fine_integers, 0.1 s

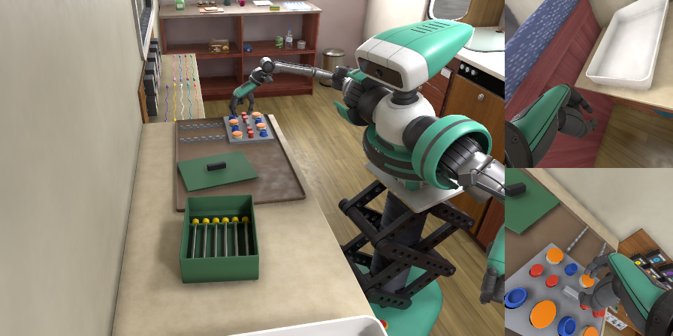R 387 -590 82, 1 0 -100, 99 -12 1, 36, tips 15 22 124, 23 73 125, 6 73 125, -10 40 65, -21 39 59. L 308 549 205, 0 0 -100, -78 -63 0, 4, tips 15 -33 124, 16 -61 125, 6 -43 74, -10 -40 66, -21 -39 60. Base. Camera 870 850 779, -29 -79 -54, -94 34 0
38688,-59049,8157,23421,20849,88,3649,1514,2189,12403,2346,7336,12535,645,7340,12507,-992,4007,6546,-2128,3926,5891,30805,54908,20464,-28329,13548,-54,441,1503,-3261,12429,1586,-6068,12525,611,-4336,7412,-1004,-4033,6647,-2108,-3936,5951,0,0,0

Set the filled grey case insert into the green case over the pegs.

37113,-57849,7062,24012,20266,97,2936,1516,2429,12395,2372,6819,12535,646,6878,12544,-993,4050,6643,-2146,3933,5932,30797,54887,20426,-28328,13548,-51,410,1549,-3331,12426,1577,-6055,12520,607,-4347,7415,-1007,-4034,6641,-2074,-3938,5968,-3,5,1
